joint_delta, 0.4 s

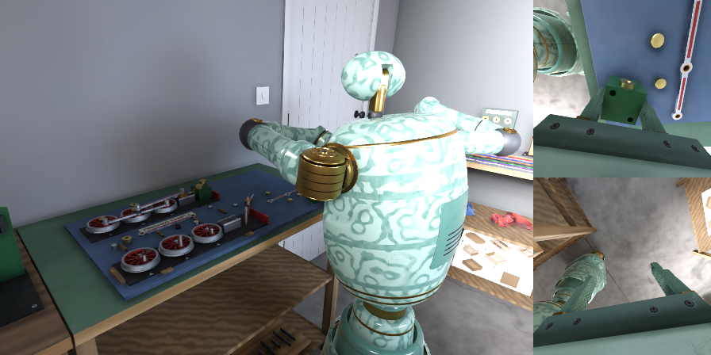R joints 105 135 -76 131 145 -130 -121, 170 -530 132, 2 -2 -100, -27 -96 1, 98. L joints 108 -9 -99 95 -113 95 -34, 363 -116 42, 0 0 -100, 95 -30 0, 54. Torso joints 252. Base. Camera -324 817 508, 67 -66 -33, -70 -72 1

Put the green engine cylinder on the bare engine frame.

R500500500501500500501500 L578583555569554555483485 B500500500
